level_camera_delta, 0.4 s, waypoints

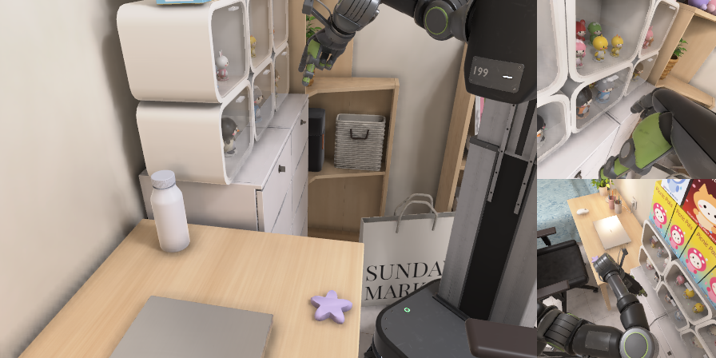R 74 239 953, -43 90 -2, -3 0 100, 61, tips 16 -2 113, 17 100 109, 6 50 72, -12 46 64, -26 44 60. Camera 1268, -2 48 88, 100 4 0

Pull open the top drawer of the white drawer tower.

R503561487502509513478t500517500i499487504m500500500r500501499l500500498
